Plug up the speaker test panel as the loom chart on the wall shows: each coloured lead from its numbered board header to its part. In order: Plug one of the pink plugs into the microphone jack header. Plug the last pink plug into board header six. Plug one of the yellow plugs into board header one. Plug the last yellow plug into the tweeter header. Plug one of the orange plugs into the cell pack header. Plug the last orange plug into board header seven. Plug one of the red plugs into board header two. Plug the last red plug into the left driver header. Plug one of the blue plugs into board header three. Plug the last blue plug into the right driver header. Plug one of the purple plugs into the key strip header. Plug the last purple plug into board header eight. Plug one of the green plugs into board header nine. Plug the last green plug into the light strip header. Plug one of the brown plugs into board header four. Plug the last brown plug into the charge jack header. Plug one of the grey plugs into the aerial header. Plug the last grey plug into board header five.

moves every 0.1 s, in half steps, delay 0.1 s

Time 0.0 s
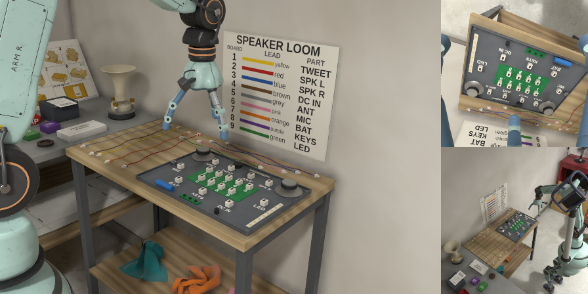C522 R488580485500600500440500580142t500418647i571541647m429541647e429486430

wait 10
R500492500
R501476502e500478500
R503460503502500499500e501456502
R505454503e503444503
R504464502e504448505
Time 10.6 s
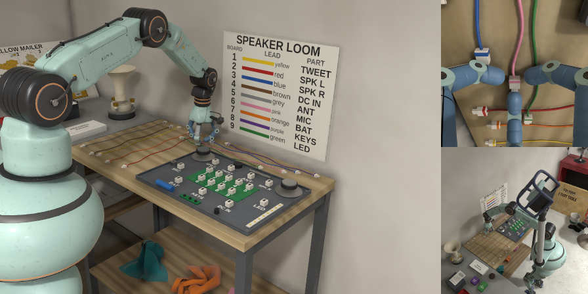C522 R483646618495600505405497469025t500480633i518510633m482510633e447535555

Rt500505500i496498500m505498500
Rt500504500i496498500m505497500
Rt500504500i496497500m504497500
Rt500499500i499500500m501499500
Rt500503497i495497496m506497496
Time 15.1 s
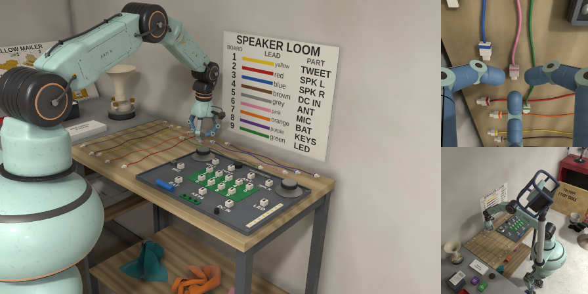C522 R484640617494600505405496470025t500480632i518510632m482510633e448532553

hold
R500504500
R503514497
R503522497
R502526499
R500520500
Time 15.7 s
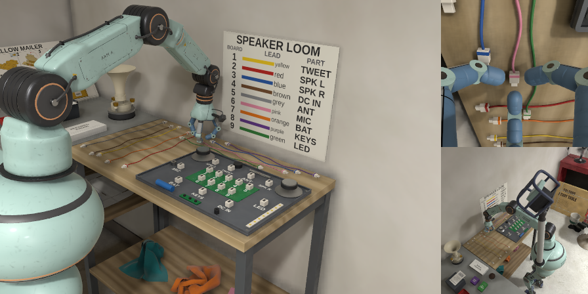C522 R484644617494600505405496470025t500480632i518510632m482510633e448534554

R500510500
R499504498t500499501
hold
hold
hold
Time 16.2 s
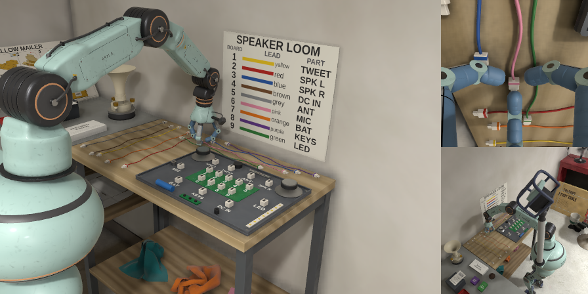C522 R484646617494600505405496469025t500480632i518510632m482510633e448535554

hold
hold
hold
Rt500498502
hold
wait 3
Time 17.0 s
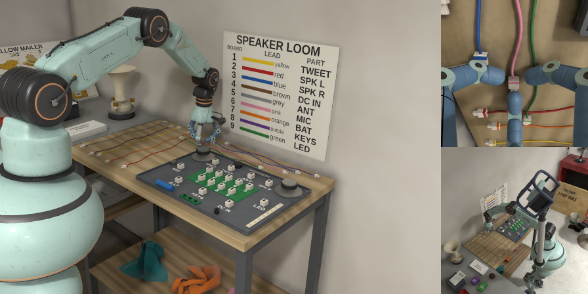C522 R484645617495600505405496469025t500480633i518510632m482510633e448535554

Rt500504501i496498500m504497500
Rt500505500
Rt500505500i496497500m505497500
Rt500505500i496497500m505498500
R502504499t500504500i496497500m504498500
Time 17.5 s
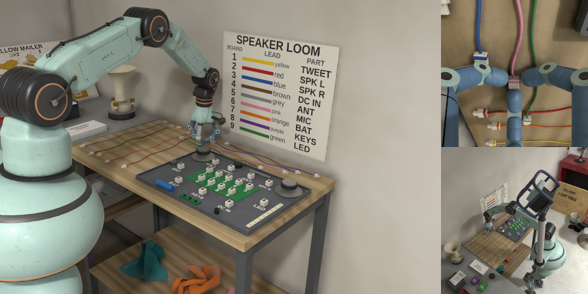C522 R484645617494600505405496469015t500485633i514508633m487508632e448535554

Rt500504500i496498500m499501500
Rt500501499i498499499m502498499
Rt500502497i496498497m505497497
Rm505496497
Ri497498497
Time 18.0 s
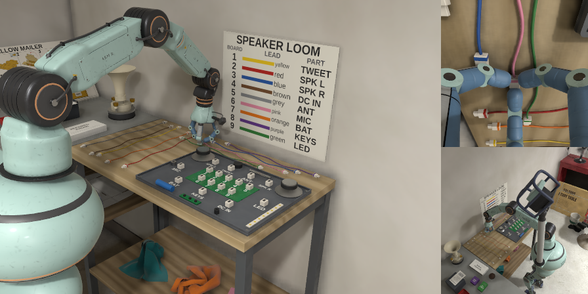C522 R484646617494600505405496469011t500487632i511507632m488507632e449535554

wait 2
R497504503
R492504507
R486504512
R482504516
R485502516
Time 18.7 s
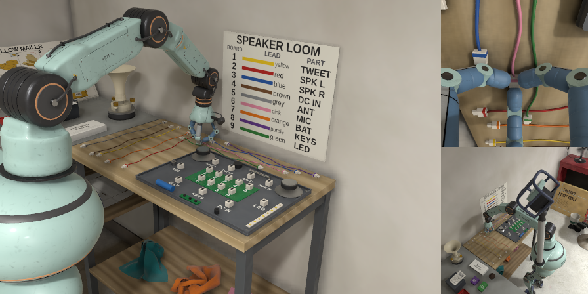C522 R483646619494600505405496470011t500486632i512506632m489507632e447535555

R488502513
Rt500504498i495498497m505497497
hold
Rt500505498i494497496m506496496
Ri493497496m507495496
Rt500504498i494497497m506496496
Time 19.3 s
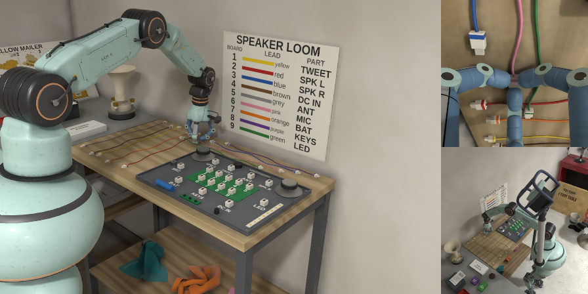C522 R481646621494600505405496470011t500486632i512506632m489507632e446536556

Rt500501499i498499499m502499499
Rt500499500i501501500m499501500
Rt500496500i503502500m497502500
Rt500494500i505503500m495503500
Rt500494501i506503501m494503501
Rm494503501
Rt500499500
Ri501501500m499501501
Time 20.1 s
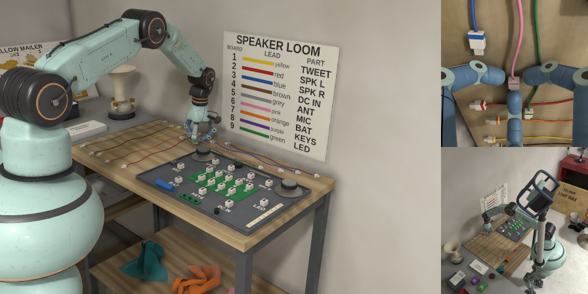C522 R480646621494600505405496470025t500479633i518509632m482510632e446536556

hold
hold
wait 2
R500498500
R500494500
R500488500
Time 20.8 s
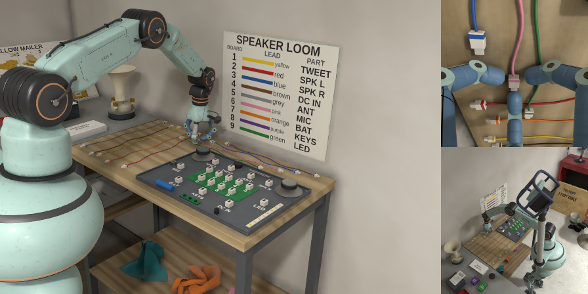C522 R481645621494600505405496470026t500479632i518510632m482511633e446536556

R500482500
R500480497500502500500
R503480495
R505488496
R502496499
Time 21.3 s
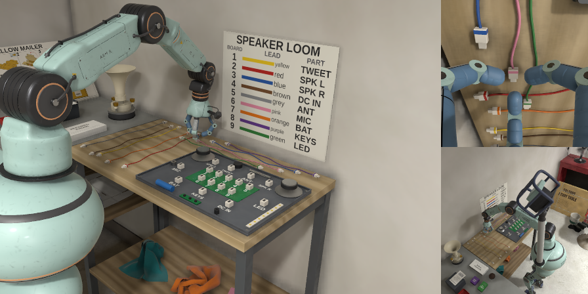C522 R481641620494600505405496470026t500479632i518510632m482511633e446532554

hold
hold
R500506500
R501514502
R501520502
R501524502
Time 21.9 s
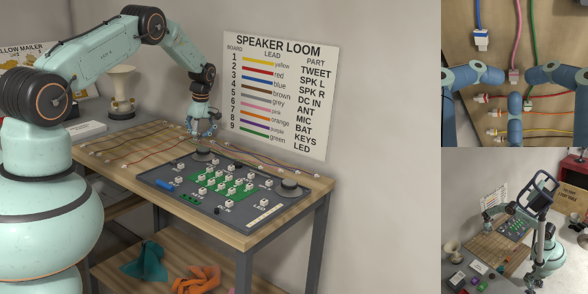C522 R481643620494600505405496470026t500479632i518510632m482511633e446534555

R501518502
R500510500
R499506498
hold
R500504500m500499500
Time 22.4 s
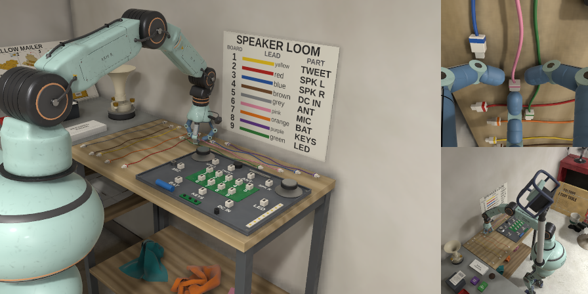C522 R481646620494600505405496470025t500479632i518510632m482510632e447536555

hold
hold
R502504499
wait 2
Rt500505500i496498500m504498500
hold
Ri496498500
Rt500503500i496498500m503498501
Rt500503500i496498500m503498501
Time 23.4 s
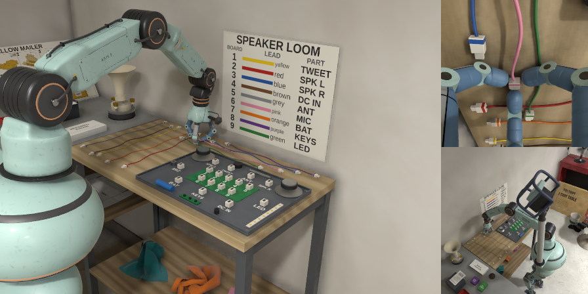C522 R481646620494600505405496470017t500484632i514508632m486508631e447536555

Rt500503500i496498500
Rt500498500i500500499m503498501
Rt500498500i500500499m504498501
R500504500500500500500
Rt500501500m501499501
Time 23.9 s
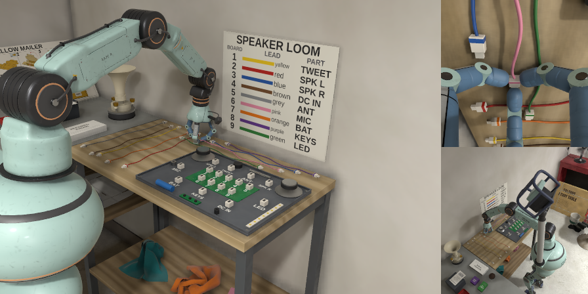C522 R481646620494600505405496470014t500484633i513508633m489507632e447536555

Rt500505498i494497497m503498498
Rt500508495i489494493m508495494
Rt500510493i486492490m512493491
Ri488492490m509495493
Rt500505497i492494494m504498499
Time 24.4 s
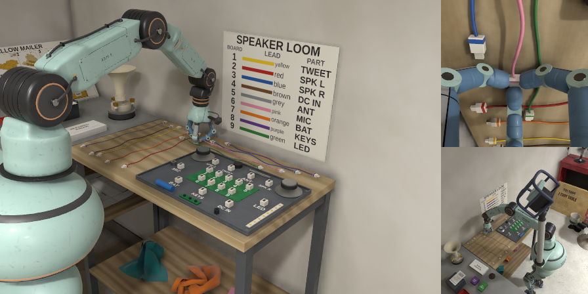C522 R481646620494600505405496470007t500486631i511507632m492504629e447536555

hold
hold
R500486500t500507496i490493492m505497497
R502466499500502500500t500508494i489492490m507497496
R506442495500508500500t500505496i492493493m504499498
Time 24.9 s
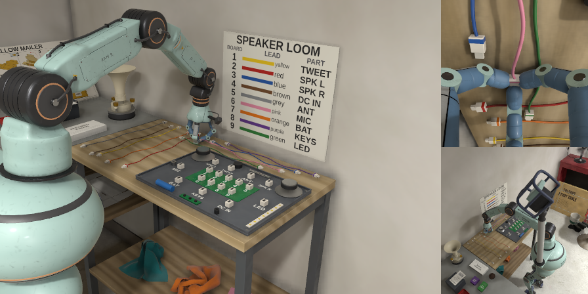C522 R481644620494600505405496471008t500486632i511507632m492504630e446534555

R509426489500516500500
R515424484500536500500
R520424480499556498500
R523428478497566500500t500506496i491493492
R523436478497568500500t500507496i490492491m505498497
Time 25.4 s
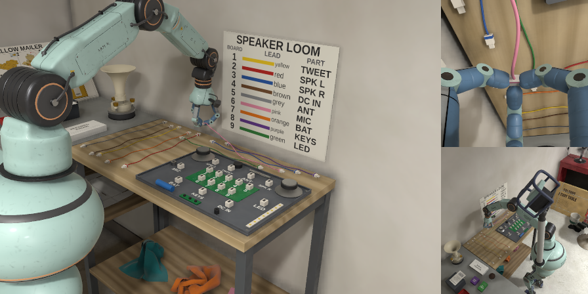C522 R485625616497600507400497504008t500486631i511507632m492504630e445519548

R524438476497570500500t500508495i489491490m506497496
R527438474498570501500i488491489m507497496
R529436472498570501500
R530440471497570500500i488490489
R533442468497572500500
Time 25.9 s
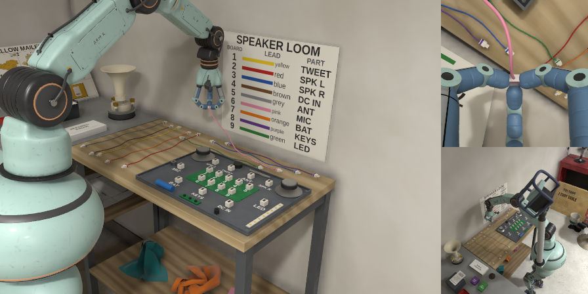C522 R493607609501600506424497565007t500486632i511507632m492504629e445509541

R532446467498570501500
R536444466498570501500
R539448463498570501500
R539452463498570501500
R540454460497572503500
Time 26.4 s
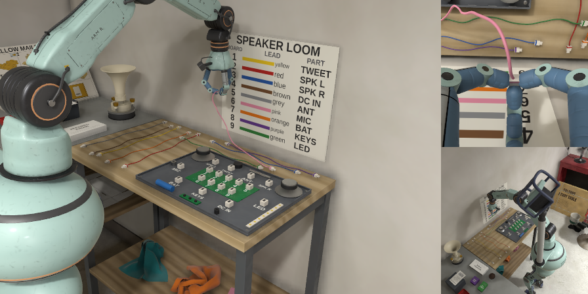C522 R503592600503600503481498598007t500486632i511507632m493504629e447504535

R541458459497570503500
R544458459498568501500
R544460456500570500500t500509494i488490488m506498497
R544464456501570502500
R546466455500570503500
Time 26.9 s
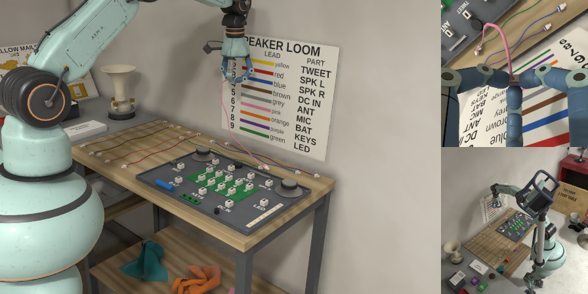C522 R514581588503600500547499588007t500486632i511507632m493504630e451504529

R547466454500572503500
R547464454500570503500
R549460452501568502500
R553452448500554500500
R555440444500540500500
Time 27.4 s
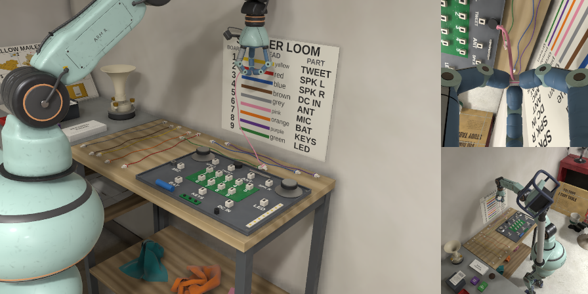C522 R528570575500600500591500542007t500486632i511507632m493504630e458507524

R543440458500520500500
R529444472i488489487m505498498
R512454487
R497466500
R467482529t500507495i490490489m503499500
